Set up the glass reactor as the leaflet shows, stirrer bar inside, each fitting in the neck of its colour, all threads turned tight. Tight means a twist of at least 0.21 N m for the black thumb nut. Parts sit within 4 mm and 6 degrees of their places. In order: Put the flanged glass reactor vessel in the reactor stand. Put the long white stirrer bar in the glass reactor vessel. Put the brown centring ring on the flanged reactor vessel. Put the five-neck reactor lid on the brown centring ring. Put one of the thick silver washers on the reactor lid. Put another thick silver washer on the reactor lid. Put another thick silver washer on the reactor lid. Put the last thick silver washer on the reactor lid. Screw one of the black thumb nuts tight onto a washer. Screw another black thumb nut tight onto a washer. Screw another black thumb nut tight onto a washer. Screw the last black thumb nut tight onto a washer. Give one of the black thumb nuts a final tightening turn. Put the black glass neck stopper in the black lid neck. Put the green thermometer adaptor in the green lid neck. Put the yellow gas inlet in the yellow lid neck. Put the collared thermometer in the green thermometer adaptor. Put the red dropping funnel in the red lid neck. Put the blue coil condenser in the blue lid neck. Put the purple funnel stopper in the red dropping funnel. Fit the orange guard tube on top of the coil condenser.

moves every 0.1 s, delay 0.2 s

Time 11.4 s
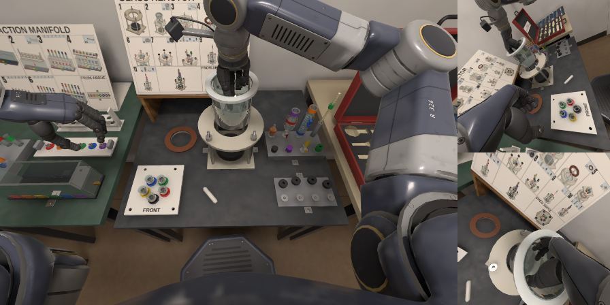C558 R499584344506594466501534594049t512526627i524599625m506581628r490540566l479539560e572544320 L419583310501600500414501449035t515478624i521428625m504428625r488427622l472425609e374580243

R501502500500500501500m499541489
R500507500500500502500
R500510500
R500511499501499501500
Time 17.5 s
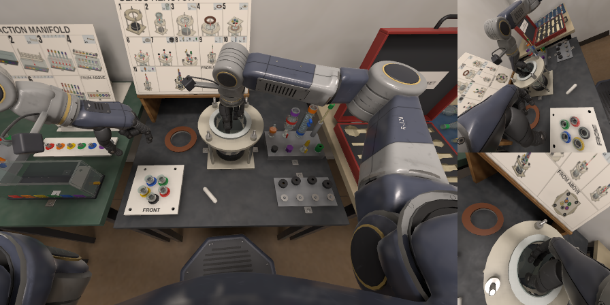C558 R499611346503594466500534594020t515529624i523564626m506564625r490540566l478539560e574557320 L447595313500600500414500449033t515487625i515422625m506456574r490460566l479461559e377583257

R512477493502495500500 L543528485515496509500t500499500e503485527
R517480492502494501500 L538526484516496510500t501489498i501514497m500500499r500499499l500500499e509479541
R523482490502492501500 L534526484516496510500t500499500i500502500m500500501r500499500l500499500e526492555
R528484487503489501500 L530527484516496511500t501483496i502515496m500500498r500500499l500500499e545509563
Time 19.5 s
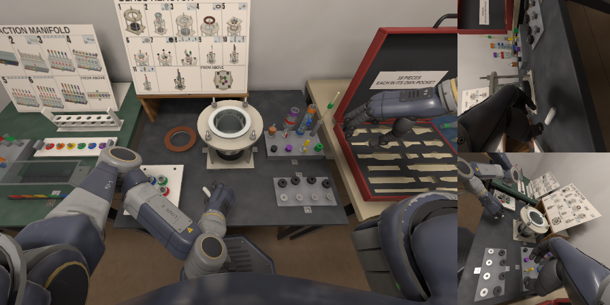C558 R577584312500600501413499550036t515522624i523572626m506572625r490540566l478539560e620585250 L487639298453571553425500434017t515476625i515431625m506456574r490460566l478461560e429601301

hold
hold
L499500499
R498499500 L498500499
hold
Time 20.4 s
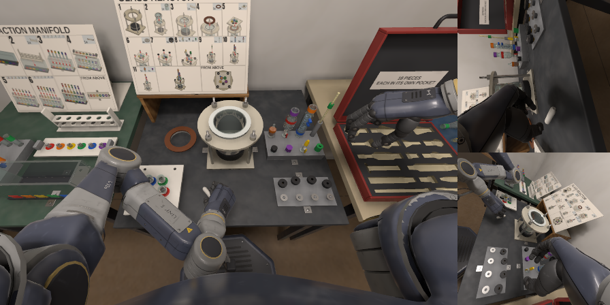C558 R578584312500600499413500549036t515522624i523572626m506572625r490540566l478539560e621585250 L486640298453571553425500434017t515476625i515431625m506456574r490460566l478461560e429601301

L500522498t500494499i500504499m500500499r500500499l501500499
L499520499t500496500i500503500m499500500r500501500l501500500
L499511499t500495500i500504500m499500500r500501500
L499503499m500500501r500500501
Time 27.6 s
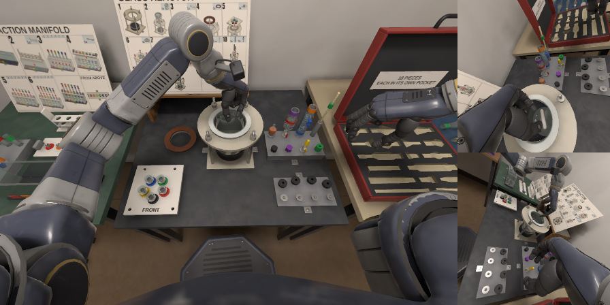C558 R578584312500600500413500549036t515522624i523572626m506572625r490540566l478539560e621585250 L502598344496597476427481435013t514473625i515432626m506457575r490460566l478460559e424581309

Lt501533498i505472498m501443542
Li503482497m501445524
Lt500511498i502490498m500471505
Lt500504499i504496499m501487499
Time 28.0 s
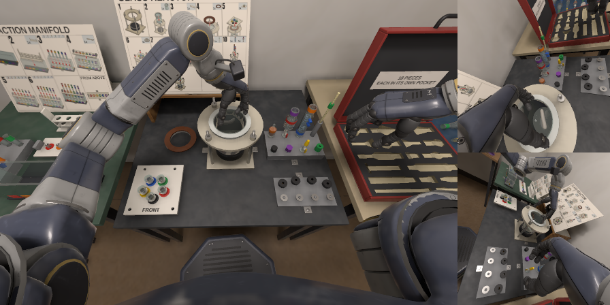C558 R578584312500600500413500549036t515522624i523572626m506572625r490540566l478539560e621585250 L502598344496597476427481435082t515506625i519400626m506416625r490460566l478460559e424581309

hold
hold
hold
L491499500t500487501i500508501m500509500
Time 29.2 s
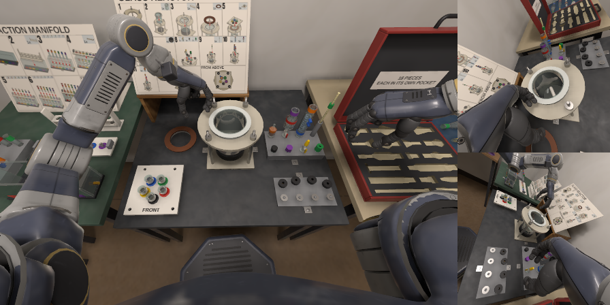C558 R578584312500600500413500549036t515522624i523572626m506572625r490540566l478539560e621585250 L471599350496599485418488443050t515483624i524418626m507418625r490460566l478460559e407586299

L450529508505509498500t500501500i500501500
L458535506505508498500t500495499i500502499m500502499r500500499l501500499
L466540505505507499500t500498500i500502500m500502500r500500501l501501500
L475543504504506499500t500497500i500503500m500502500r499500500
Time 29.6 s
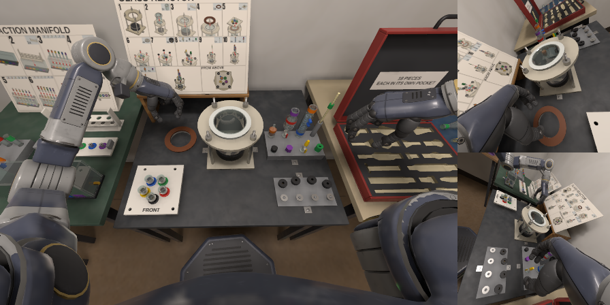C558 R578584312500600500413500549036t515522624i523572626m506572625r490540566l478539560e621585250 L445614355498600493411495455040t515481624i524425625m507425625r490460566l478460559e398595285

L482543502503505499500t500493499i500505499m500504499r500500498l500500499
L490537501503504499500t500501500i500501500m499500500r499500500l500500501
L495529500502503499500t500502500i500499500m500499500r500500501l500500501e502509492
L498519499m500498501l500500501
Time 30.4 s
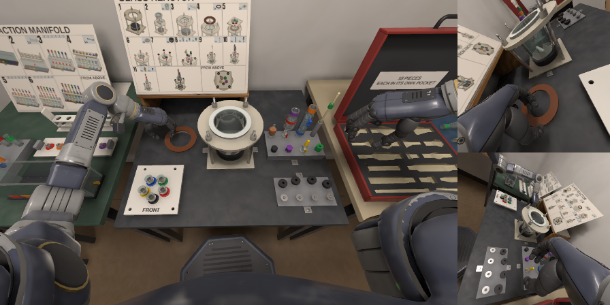C558 R578584312500600500413500549036t515522624i523572626m506572625r490540566l478539560e621585250 L436638357500600500407500465037t515479624i524428625m506427625r490460566l479461560e400605278

hold
hold
L499510499
L499521500
L500523500t500495500i500502500m500503500r500500499l500500499
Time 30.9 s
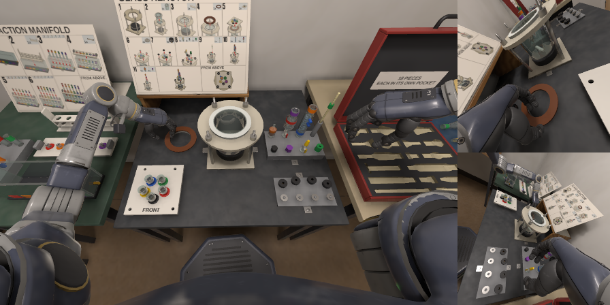C558 R578584312500600500413500549036t515522624i523572626m506572625r490540566l478539560e621585250 L436639357500600500407500464037t515479624i524428625m506427625r490460566l479461560e400606277

L500519499t500497500i500503500m500504500l501500500
L499511499t500495500i500504500m500505500
L499503499t500496500i500504500m500505500
Li500504500m500505500
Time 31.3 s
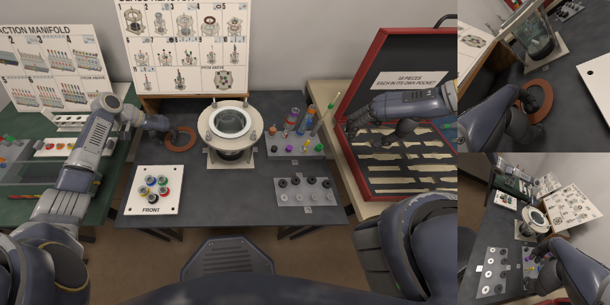C558 R578584312500600499413500549036t515522624i523572626m506572625r490540566l478539560e621585250 L436648357500600500407500464032t515476624i524429625m506429625r490460566l479461559e402608276

Lt500497500i500504500m500505500
Lt500497500i500504500m500505500
Lt500497500i500505500m500506500
Lt500501500i500505500m500500499
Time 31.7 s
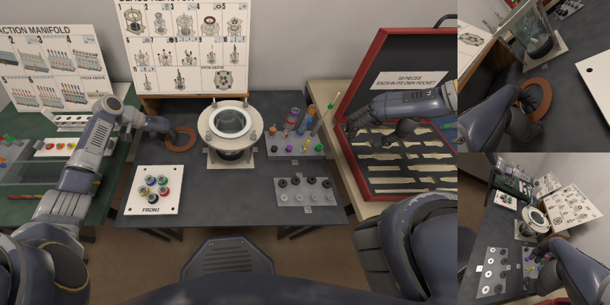C558 R578584312500600500413500549036t515522624i523572626m506572625r490540566l478539560e621585250 L436649357500600500407500464023t515472624i524434625m506435626r490460566l479461560e402608276

Lt500499500i500501500m500502499
Lt500492498i499502499m500504498l500500499
Lt501485496i499504498m500508497r500500497l500500497
Lm500506498
L500498499m499507498r500500497
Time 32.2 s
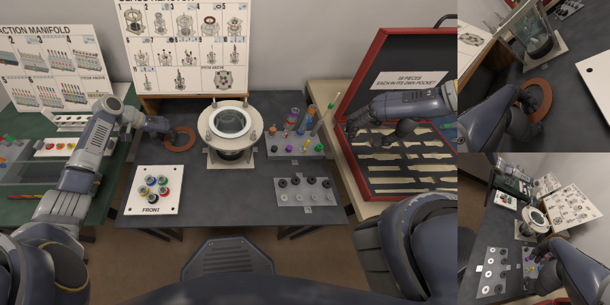C558 R578584312500600500413500549036t515522624i523572626m506572625r490540566l478539560e621585250 L436649357500600500407500464020t515472624i523437625m507438625r490460566l479461559e402608276

L500491499t501488497r500500497l501499498
L500481499501500500500l501499498
L501465499i499505499r500500497l501499498
L502451498r500499497l500500498e489482509
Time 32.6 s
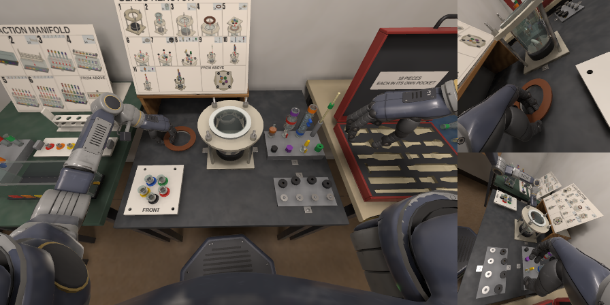C558 R578584312500600499413500549036t515522624i523572626m506572625r490540566l478539560e621585250 L436646357500600500407500465018t515471624i523437625m506438626r490460562l479460556e402608276

L506441497500500499500i499506498m500508496l500500498e488478512
L509437496500500498500t501487497i499507498m500509496r500499497l500500498e491477515
L514437496t501485496i499508498m500510496l500499498e495476517
L520440495501500498500t501484495r500499498e498475518
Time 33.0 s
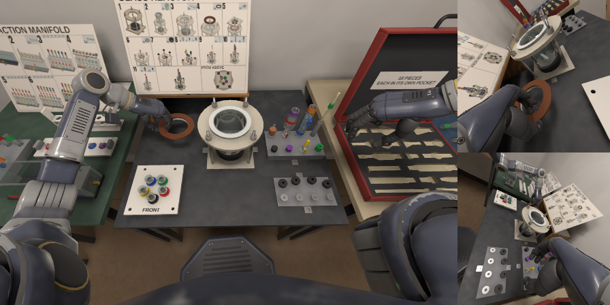C558 R578584312500600499413500549036t515522624i523572626m506572625r490540566l478539560e621585250 L439620356501600501407501464018t516471624i523437625m506438626r490459558l479460553e397598281

L525444493m499509496e500476518
L529449491500500498500i500508497r500499499l500499499e504477520
L535456490e507480519
L541463489501500498500e511483519
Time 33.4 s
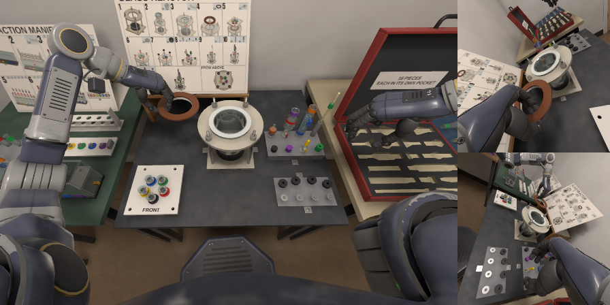C558 R578584312500600499413500549036t515522624i523572626m506572625r490540566l478539560e621585250 L448598354503600502407503464018t516470624i523437626m506438626r490458556l478459551e396590287

L545474488e513488517
L546486488
L544499488500500499500
L541511489500500498500
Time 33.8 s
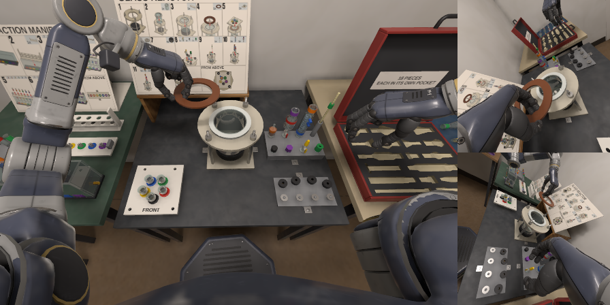C558 R578584312500600500413500549036t515522624i523572626m506572625r490540566l478539560e621585250 L469583349505600502407505464018t516470624i524437625m506438626r490458556l478458551e402582297

L534523491
L526531493501500499500
L516532494e504520492
L508528496501500498500e500517490
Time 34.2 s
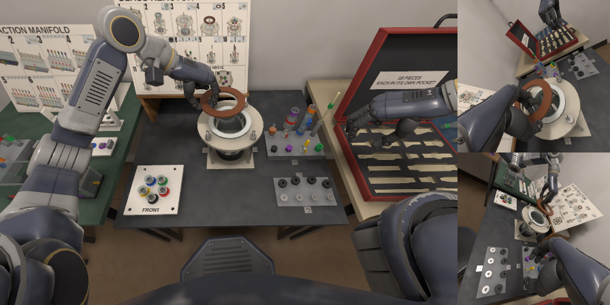C558 R578584312500600499413500549036t515522624i523572626m506572625r490540566l478539560e621585250 L485593345506600502407506464018t516470624i524437625m506438626r490458556l478458551e409589299

L502519498
L500511499
L499505499
hold
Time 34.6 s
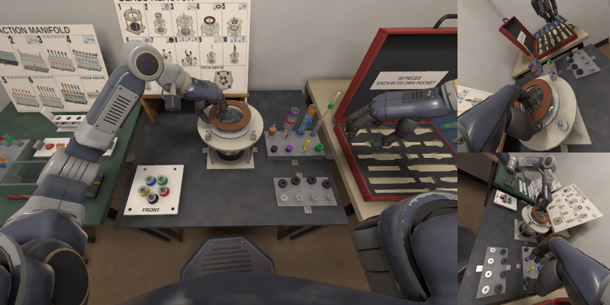C558 R578584312500600500413500549036t515522624i523572626m506572625r490540566l478539560e621585250 L488602345507600503407508464018t516470624i524437625m506438626r490458556l478458551e409594296

hold
hold
L500502498501500501500
L500504497502500501500
L500505498502500501500
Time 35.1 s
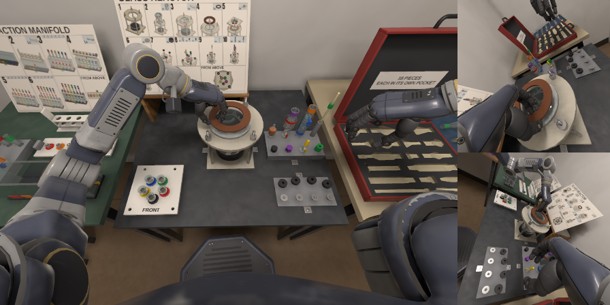C558 R578584312500600499413500549036t515522624i523572626m506572625r490540566l478539560e621585250 L488603345507600504407507464018t516470624i524437625m506438626r490458556l478458551e409595295

L499506499t500484495i499507498m500510495r499499500
L499505498
L499504499
L499503499
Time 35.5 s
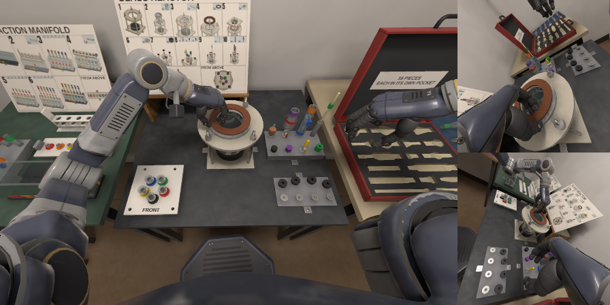C558 R578584312500600499413500549036t515522624i523572626m506572625r490540566l478539560e621585250 L488606344506600505407507465018t515470624i524437625m507438625r490457556l478458551e409597294

hold
hold
hold
Lt501492498i499504499m499505498
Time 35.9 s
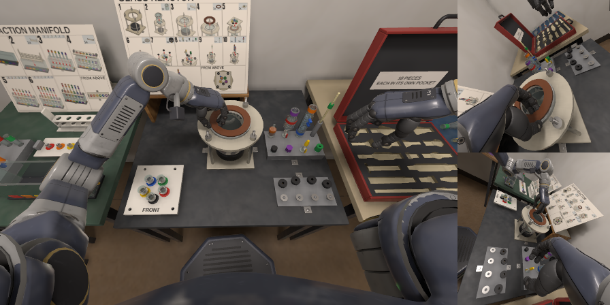C558 R578584312500600500413500549036t515522624i523572626m506572625r490540566l478539560e621585250 L488607344506600505407507465018t515470624i524437625m507438625r490457556l478458551e409597293

L499499499t501500500i500501500m500501500
Lt500502500i500499500m500499500
L499498499t500503500i500497500m500498500
L500491499t500503500i500496500m500496500
L498483499t500499500i500500499m500500499
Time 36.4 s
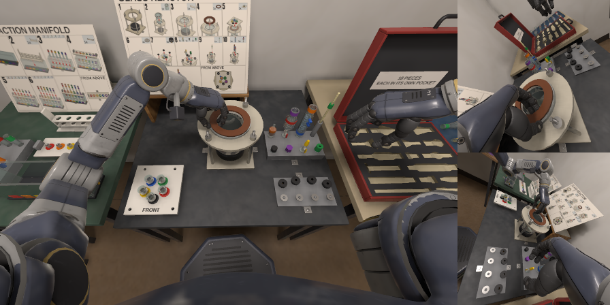C558 R578584312500600499413500549036t515522624i523572626m506572625r490540566l478539560e621585250 L488607344505600505407507465021t515472624i524436625m507437626r490457556l478458551e409597293

L492477498t500507500i500493500m500491499r500502503l500501501
L484475496t500515500i500484500m500483499r500502507l501502505
L468481492499501501500t500524500i500476500m499476500r500500505l500502504
L454491486t500527500i500474500m499474500r500500503l501502506e476500481
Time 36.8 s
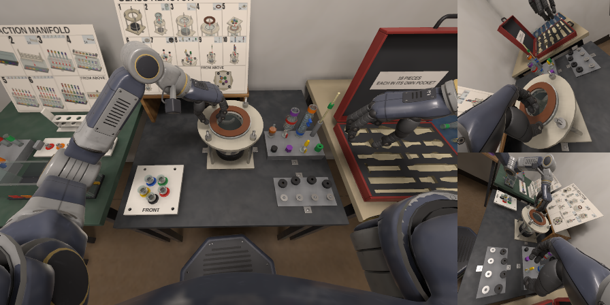C558 R578584312500600499413500549036t515522624i523572626m506572625r490540566l478539560e621585250 L487600344506600505407507465026t515474624i524433625m507434625r490458557l478458551e408594295

L446502479499501501500t500523499i500476499m499475500r500500502e472509469
L444511472498501501500t500516498i500484499m500483500r500500502l501500504e475517461
L447519466498501502500r500500502l500500502e480523455
L452524462498501502500r500500502e486526451
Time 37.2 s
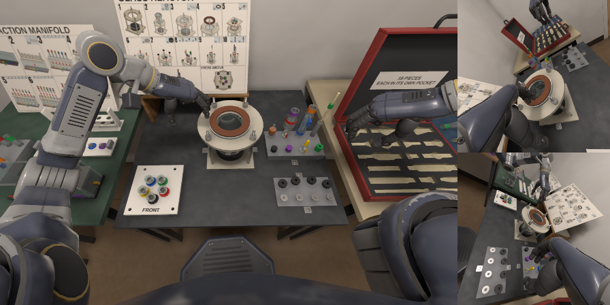C558 R578584312500600499413500549036t515522624i523572626m506572625r490540566l478539560e621585250 L465597337504600504406505466093t515507624i524398625m506398626r490459563l479461558e396596282

L458529459498501502500e490525446
L463532457498501502500t500501500e490519440
L471534460498501502500r500501501e492513440
L479534465e503515447
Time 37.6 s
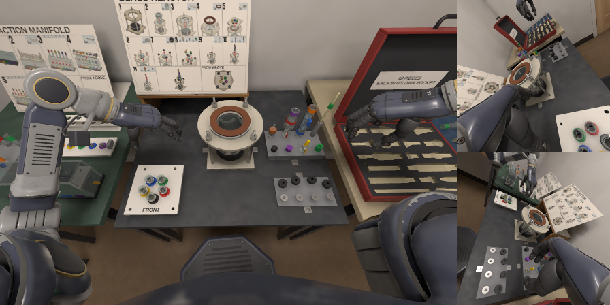C558 R578584312500600499413500549036t515522624i523572626m506572625r490540566l478539560e621585250 L445608320502600502406503467096t515512623i524394624m506394625r490459565l478461559e391607258

L487531473499501501500e509514459
L493527482499501501500e505506469
L496519491e502501482
L498511496
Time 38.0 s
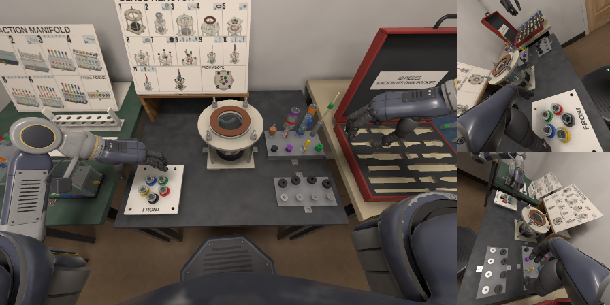C558 R578584312500600500413500549036t515522624i523572626m506572625r490540566l478539560e621585250 L437622307500600501405501468096t515513623i524394624m506394625r490460566l478461559e393612238

L499505498
L500502499
hold
hold
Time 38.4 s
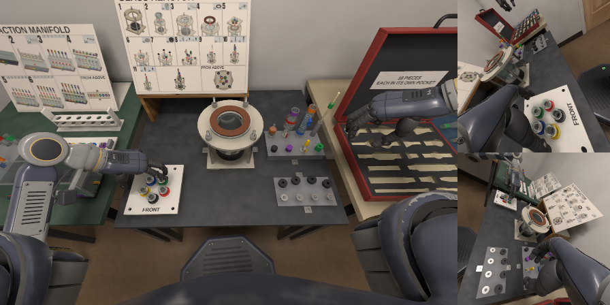C558 R578584313500600499413500549036t515522624i523572626m506572625r490540566l478539560e621585250 L436627305500600500405500468096t515513623i524394624m506394625r490460566l478461559e394613235

hold
L500506499
L500514499
L500521499
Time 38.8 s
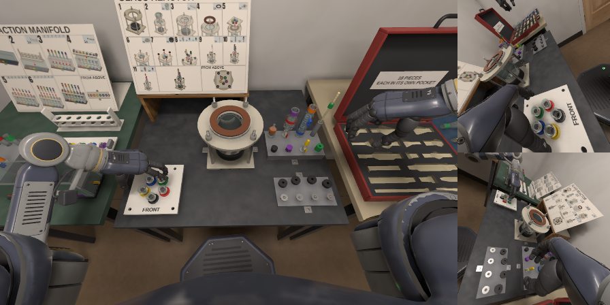C558 R578584312500600500413500549036t515522624i523572626m506572625r490540566l478539560e621585250 L436627305500600500405500468096t515513623i524394624m506394625r490460566l478461559e394613235

L500525499t500498501i500502501m500502500
L500521499
L500513499t500491502i500504501m500504500
L500506499t500485501i500511501m500511500
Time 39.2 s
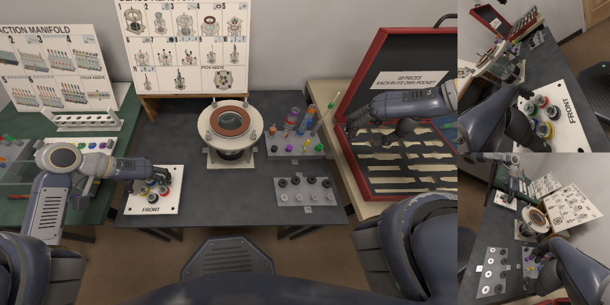C558 R578584312500600500413500549036t515522624i523572626m506572625r490540566l478539560e621585250 L436638305500600500405500468096t515511623i524396625m506395625r490460566l478461559e400618231

Li500512500m500512500
Lt500490500i500511500m500512500
Lt500501500i500497500m500502500
Lt500489501i500502501m500504500r500500499l501500499
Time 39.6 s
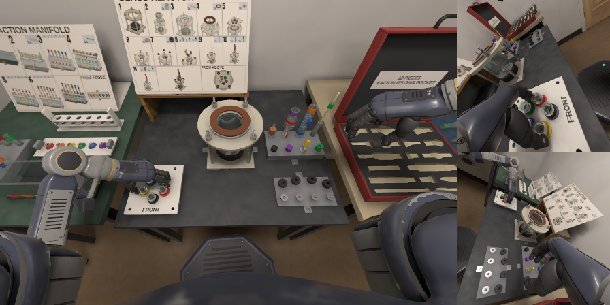C558 R578584312500600499413500549036t515522624i523572626m506572625r490540566l478539560e621585250 L436640305500600500405500468081t515501624i524404626m507405625r490460566l478461559e401618230

Lt501478500i499508501m499509499r500500497l501500497
Lt501469499i499515501m499513499
Lt501471498m499514499r500500497
Lt501471498i500514501m499515499r500500497l501499497
hold
Lr500500497
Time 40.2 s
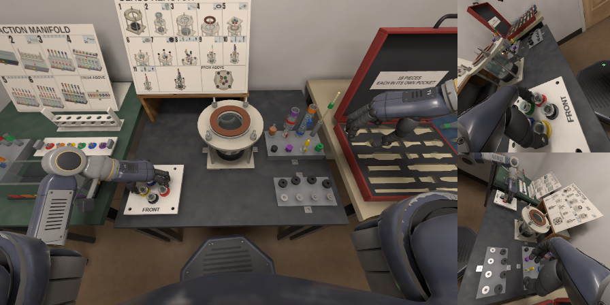C558 R578584312500600500413500549036t515522624i523572626m506572625r490540566l478539560e621585250 L436640305500600500405500468076t515497625i523407626m507406625r490460563l479461557e401618231

Lr500499497l500500498
hold
hold
Lr500499498l500499498
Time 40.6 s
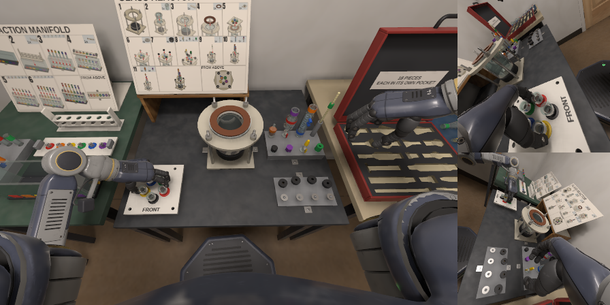C558 R578584312500600500413500549036t515522624i523572626m506572625r490540566l478539560e621585250 L436640305500600500405500468076t515497625i523407626m507406625r490460559l479460553e401618231

hold
L500499500
Lr500499499l500499499
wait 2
L500492499
L500484499
L501476500
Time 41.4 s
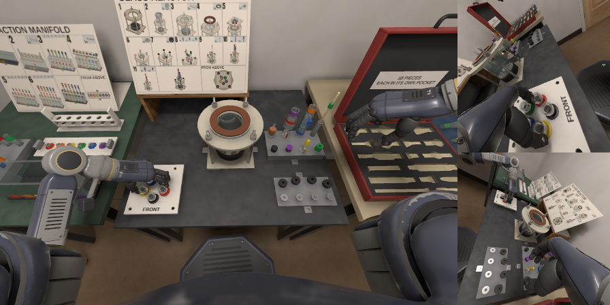C558 R578584312500600500413500549036t515522624i523572626m506572625r490540566l478539560e621585250 L436640305500600500405500468076t515497625i523407626m507406625r490458556l478459551e400618231

L501467501e482486514
L503457504e476479523
L506451509e474475532
L510450515500500500500e475471541
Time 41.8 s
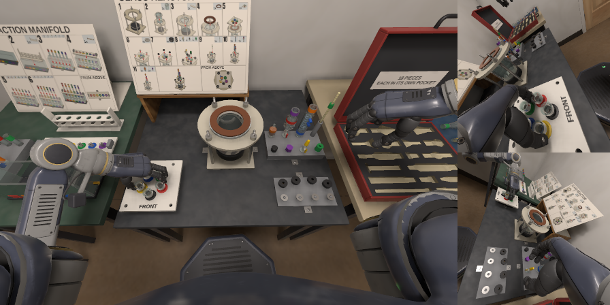C558 R578584312500600500413500549036t515522624i523572626m506572625r490540566l478539560e621585250 L436628306500600500405500468076t515497625i523407626m507406625r490458556l478459551e393612238

R500500499 L513451520e479467546
L518454525e485465549
L523457528e492465551
L528461530e500466552
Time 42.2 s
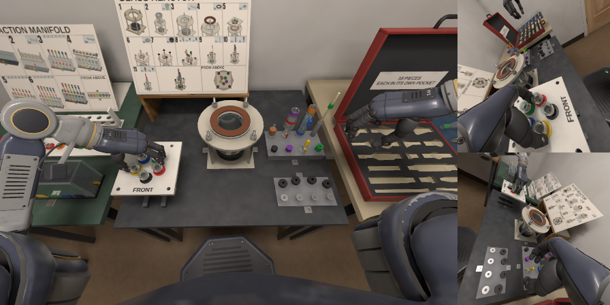C558 R578584312500600499413500549036t515522624i523572626m506572625r490540566l478539560e621585250 L440609312499600499405499468076t515497625i523407626m507406625r490458556l478459551e385602252

L532465531e507467550
L536470531i501513501m498515499r499499500e513469547
L538474531e519473544
L541478529e524476541
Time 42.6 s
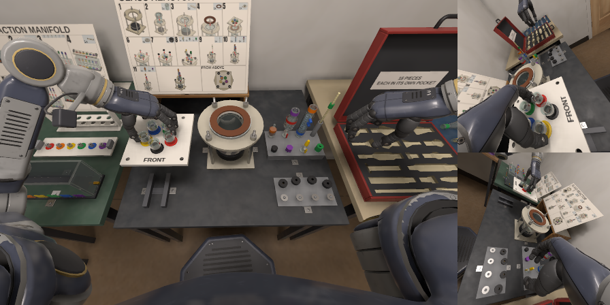C558 R578584312500600499413500549036t515522624i523572626m506572625r490540566l478539560e621585250 L455591327500600499405499468076t515497625i523407626m507406625r490458556l478459551e387582280

L545482527e529477539
L548487524e530480534
L549493522e533484530
L548500518e533490525
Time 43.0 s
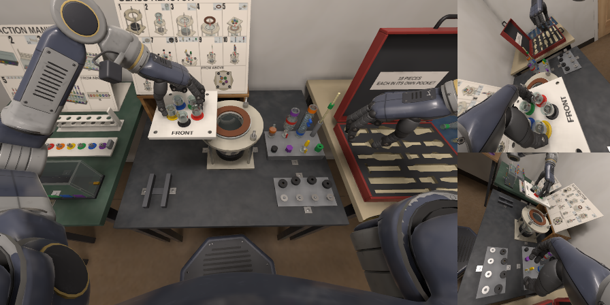C558 R578584312500600499413500549036t515522624i523572626m506572625r490540566l478539560e621585249 L471583339499600499405499468076t515497625i523407626m506406625r490457556l478458551e396574294

L544506513e530496519
L533513508e523503512
L522516504e515508506
L510514501e505508501
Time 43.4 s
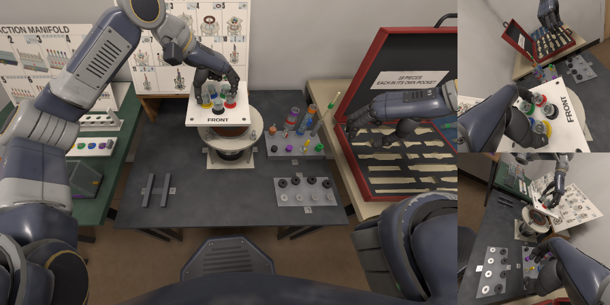C558 R578584312500600499413500549036t515522624i523572626m506572625r490540566l478539560e621585249 L493584348499600499405499468076t515497625i523407626m506406625r490457556l478458551e410569306

L503509499e500506499
Le499504499
L499499499
L499498499
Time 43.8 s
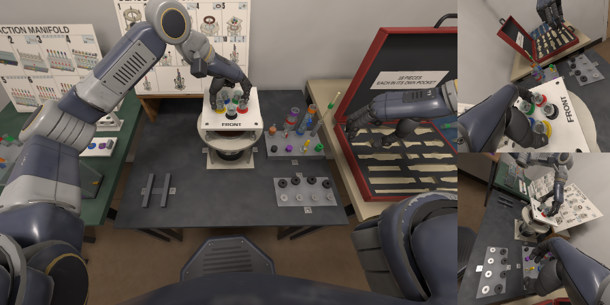C558 R578584312500600499413500549036t515522624i523572626m506572625r490540566l478539560e621585249 L499590349499600499405499468076t515497625i523407626m506406625r490457556l478458551e414571307

hold
hold
hold
hold
hold
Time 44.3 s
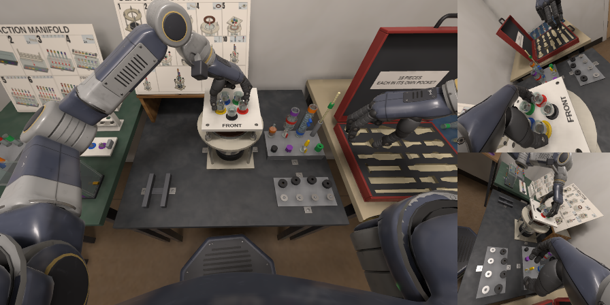C558 R578584312500600499413500549036t515522624i523572626m506572625r490540566l478539560e621585249 L500591349500600500405499468076t515497625i523407626m506406625r490457556l478458551e414572307

L498497498
L498497497
hold
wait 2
L498499499
